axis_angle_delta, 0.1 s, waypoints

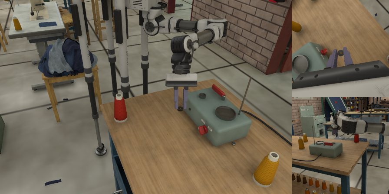R 552 -533 142, 20 -47 -86, -93 -37 -1, 19. Camera 685 -1196 671, -31 74 -59, 92 39 0

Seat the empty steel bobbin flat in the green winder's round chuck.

position: 4.2 11.9 1.5; rotation: 0.79 0.41 0.46 0.4; gripper: 0.0
